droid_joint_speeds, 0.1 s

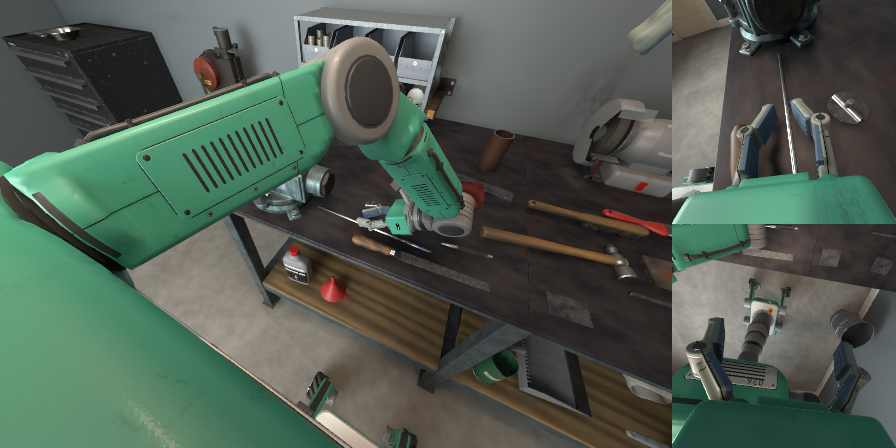R joints 158 16 52 94 -27 -85 51, 400 -112 451, 0 0 -100, 0 -100 0, 116. L joints 100 -15 28 68 -72 -94 -22, 527 192 32, -1 87 -50, 100 1 0, 20. Torso joints 299. Camera 112 38 501, 57 33 -75, 50 -87 0

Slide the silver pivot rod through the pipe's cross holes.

[0.00, 0.00, 0.00, 0.00, 0.00, 0.00, 0.00, 0.00, -0.04, 0.00, -0.02, -0.02, -0.01, 0.02, 0.01, 0.82, 0.000]
